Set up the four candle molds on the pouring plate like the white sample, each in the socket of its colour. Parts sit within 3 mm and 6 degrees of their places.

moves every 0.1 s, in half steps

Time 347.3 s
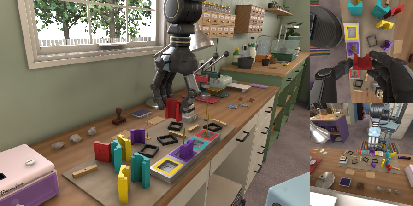C519 R513558416497600501431497573048t500466676i530530678m500537679r470530678e567408347

R573500546501584498500
R573500546501584498500
R573500546501582498500
R575500547500582500500
R573500546500584500500
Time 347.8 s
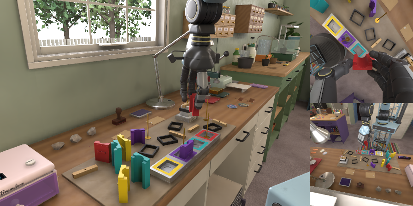C519 R529557427499600502490498599048t500466676i530530678m500537679r470530678e568409348

R573502546502584501500
R573500546503584499500
R564506540501572498500
R546520529500552500500m500491498
R524540515500528500500
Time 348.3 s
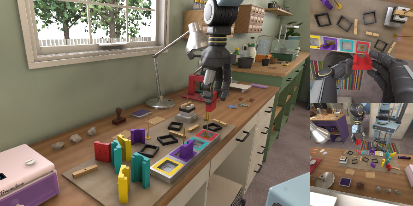C519 R547559439501600502558498581048t500466676i530530678m500537679r470530678e566411353

R510558504
R503572499501502498500
R501578498
R501572498
R502562497
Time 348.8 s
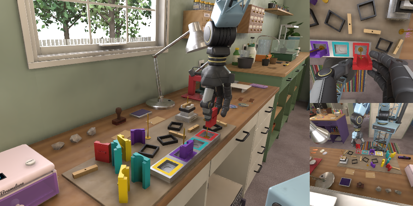C519 R548574440502600502562498578048t500466676i530530678m500536679r470530678e561418363

R502548497
R499530497
R499516497
hold
hold
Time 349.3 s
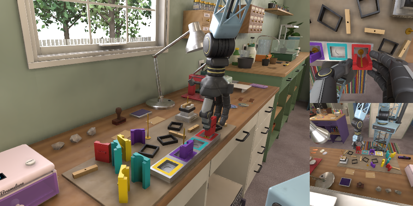C519 R548583440502600502562497578048t500466676i530530678m500536679r470530678e559421368

hold
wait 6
R498502499
R496506500
R495510497
R498514496
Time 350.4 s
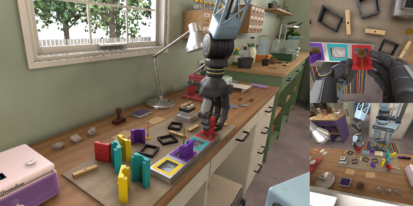C519 R547584440502600502562497578048t500466676i530530678m500536679r470530678e558421368

R502514497
R504514498
R504514498
R502512497
hold
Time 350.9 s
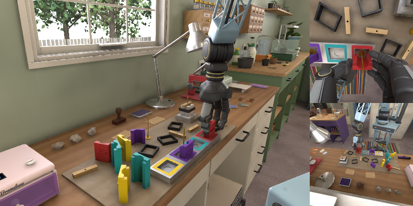C519 R547587440502600502562497578048t500466676i530530678m500536679r470530678e558423370

hold
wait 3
Rt500502500m500496499
Rt500501500m500499500
Rt500499500i500501500m500501500r500501500
hold
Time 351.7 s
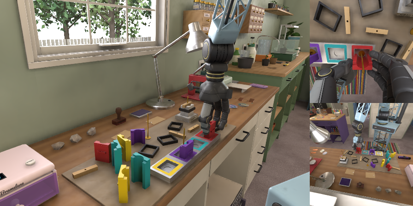C519 R547587440502600502562497578051t500464676i530531678m500538679r470531678e558423371

Rt500499500i500502500m500501500r500502500
Rt500498500i500502500m500501500r500502500
Rt500494500i500506500m500505500r500506500
Rt500493499i500508500m500505499r500508500
R501502498t500495499m500503499
Rt500497500m500500499
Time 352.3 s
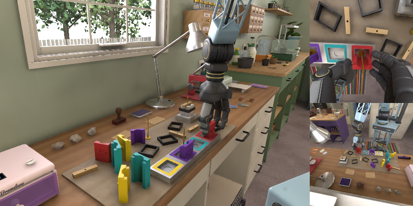C519 R547587440502600502562497578060t500459676i530537678m500542679r470537678e558423371

Rt500499500m500498500
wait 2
R501500498
R501490498
R501472498
R501450498
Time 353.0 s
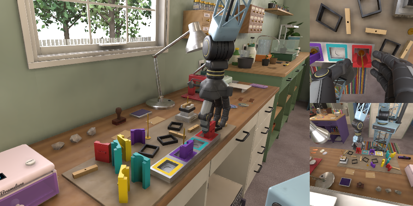C519 R548585440502600502562497578060t500458676i530540678m500541678r470540678e558422369

R502432497
R502420504500498500500t500503500i500497500m500496500r500497500
R505416515502494501500t500507500i500493500m500493500r500493500
R507424538505488503500t500510500i500490500m500490500r500490500
R513440562510478504500t500512500i500489500m500488500r500489500
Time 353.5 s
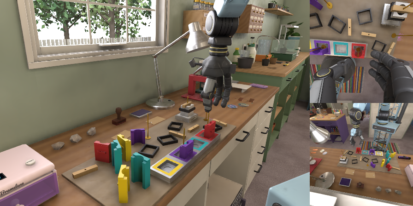C519 R548566443500600504559496581049t500462676i530534678m500535678r470534678e564414359

R518460580511472505500t500512500i500488500m500488500r500488500
R520482588512470507500t500512500i500489500m500488500r500489500
R520500588511470509500i500494500m500498500r500494500
R520510588511470509500t500503499i500499500m500498499r500499500
R519518587511470509500t500501500i500499500m500498500r500499500
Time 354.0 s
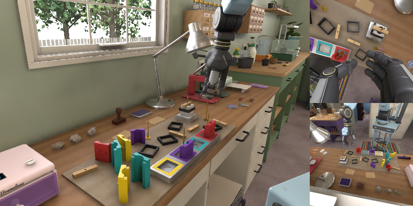C519 R552562465492599512537492593024t500476676i530522678m500523678r470522678e572417368

R519526587513470510500t500503500i500496500m500495500r500496500
R521532587511470512500t500504500
R521536587511470512500t500502500i500499500m500499500r500499500
R519532575510474511500t500505498i500498499m500498499r500498499
R512528552506480509500t500501500i500499500m500499500r500499500
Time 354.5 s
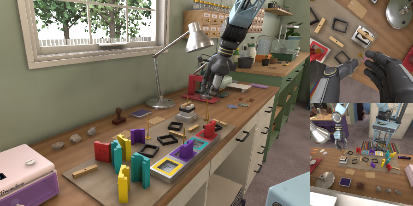C519 R556569487480597516514486598017t500479675i530519678m500519678r470519678e584427385

R506520528t500502500m500498500
R503514511502496504500t500503500i500498500m500497500r500498500
R500510500t500499501i500500501m500499500r500500501
Rt500501500i500499500m500499500r500499500
Rt500499501i500500501m500501500r500500501
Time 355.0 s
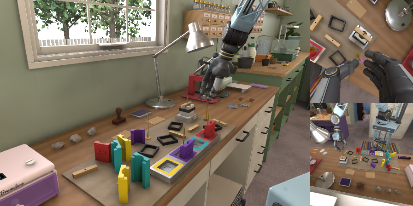C519 R557572491476596517509485598012t500481675i530517678m500517678r470517678e588430389

hold
R501500498
Ri500500499r500500499
Ri500500499r500500499
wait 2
R498508499
R496516500
R496526500
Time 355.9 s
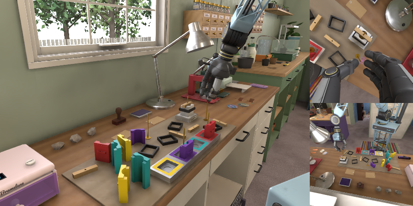C519 R557573491476596517509485598014t500481676i530517678m500517678r470517678e588431390

R497530498
R499530497
R501524498t500502500i500499500m500499500r500499500
R501514498t500505500i500496500m500495500r500496500
Rt500505500
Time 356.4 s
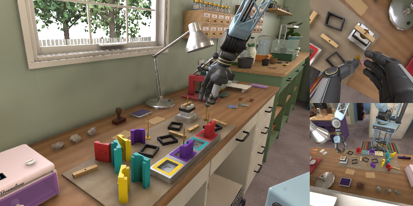C519 R556579491476596517509485598011t500482676i530516678m500516678r470516678e588434393

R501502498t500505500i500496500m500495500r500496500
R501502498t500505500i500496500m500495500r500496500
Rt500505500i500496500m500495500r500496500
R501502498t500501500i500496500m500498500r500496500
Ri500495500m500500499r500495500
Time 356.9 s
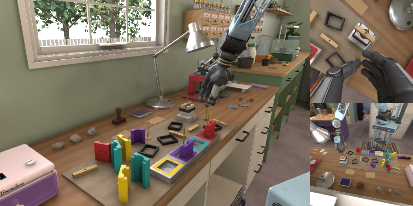C519 R556579491476596517509485598001t500487676i530510678m500512679r470510678e588434393

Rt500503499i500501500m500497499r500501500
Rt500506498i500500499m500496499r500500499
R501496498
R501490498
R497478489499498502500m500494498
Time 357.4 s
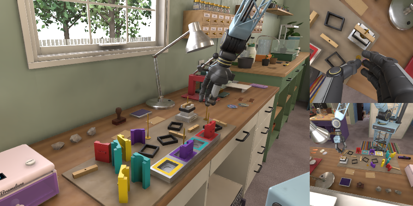C519 R556579491476596517509485598000t500489676i530509677m500512679r470509677e588434393

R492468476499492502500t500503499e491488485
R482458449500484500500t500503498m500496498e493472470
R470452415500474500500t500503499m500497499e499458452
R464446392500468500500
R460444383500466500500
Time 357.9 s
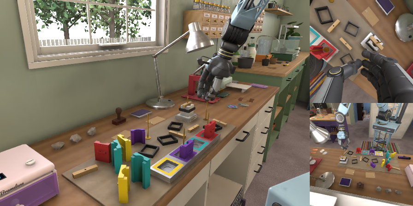C519 R552570479474596514496485599000t500491675i530509677m500510678r470509677e589424381

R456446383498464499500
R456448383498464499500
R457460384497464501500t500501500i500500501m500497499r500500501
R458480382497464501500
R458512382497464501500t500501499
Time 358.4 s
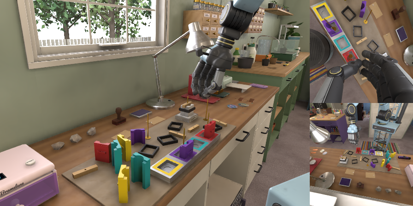C519 R540557447471596505464484592000t500490676i530510678m500511679r470510678e590411362

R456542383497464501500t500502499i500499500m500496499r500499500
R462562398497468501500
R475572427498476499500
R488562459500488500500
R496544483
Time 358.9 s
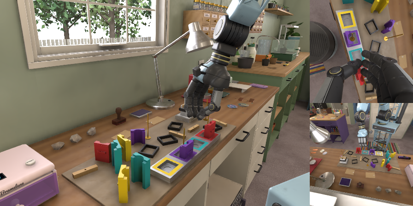C519 R532571425472596498444485581000t500490675i530509678m500510679r470509678e588412364

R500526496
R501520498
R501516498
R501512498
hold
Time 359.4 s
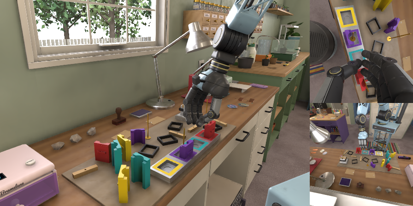C519 R532576425471596498444485581000t500490675i530509678m500510679r470509678e588415368

hold
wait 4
Ri500501500m500498499r500501500
Rt500497500i500504500m500501499r500504500
Rt500492500i500507500m500506499r500507500
Rt500490500i500508500m500507499r500508500
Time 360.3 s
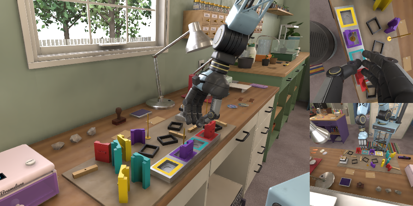C519 R532576425471596498444485581000t500488675i530512678m500512678r470512678e588415368

Rm500506500
R501502498
hold
hold
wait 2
R506488513500504500500
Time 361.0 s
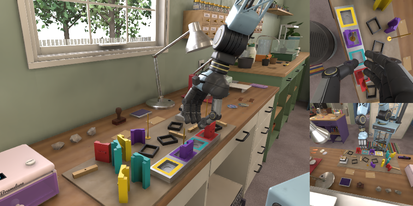C519 R532576425471596498444485582014t500480676i530517678m500517678r470517678e588415368

R515476533500510500500
R527462566500520500500
R538456594499528502500
R543458612499534502500
R547466614500536500500
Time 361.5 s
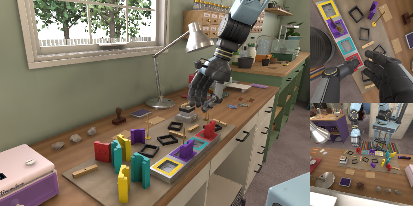C519 R540566446471596503463486592014t500480676i530517678m500517678r470517678e590415368

R545482613502536501500
R543494612502534501500
R545508613502534501500
R543512612502536501500
R543520612503536499500
